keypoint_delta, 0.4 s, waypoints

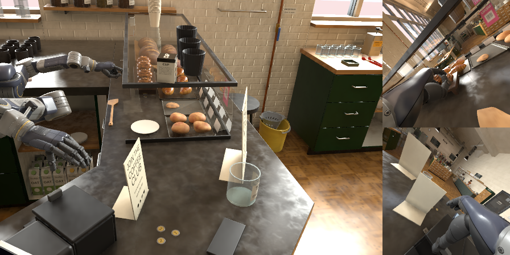R -317 548 744, 37 93 -5, 92 -38 -14, 96, tips 15 -12 123, 21 106 124, 4 106 125, -13 107 122, -28 104 102. L -372 642 1647, 46 86 21, -79 50 -35, 0, tips 33 -78 95, 28 -110 121, 6 -40 64, -10 -37 59, -22 -37 55. Camera 750, 3 49 87, 100 -5 0

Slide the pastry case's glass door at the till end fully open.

R500500500500500500500500500 L500501503499499499499499500t500500500i500497500m500500501r500500500l500500500
